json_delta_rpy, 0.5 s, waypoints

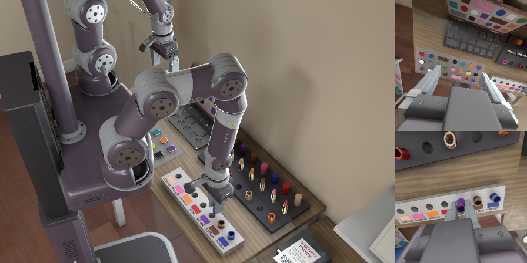R 304 -201 73, 0 0 -100, 27 -96 0, 20. L 294 275 254, 1 0 -100, 35 -94 0, 94. Base. Camera -28 -1000 1260, 23 67 -71, 94 -33 -1

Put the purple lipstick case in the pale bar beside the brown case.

{"right": {"position": {"x": -10.7, "y": 1.2, "z": -9.9}, "rotation": {"roll": 0.1, "pitch": 0.2, "yaw": 0.0}, "grip": 0.13}, "left": {"position": {"x": 0.5, "y": -0.2, "z": 0.0}}, "base": {"forward": 0.1, "left": 0.0, "turn_left": 0.0}}
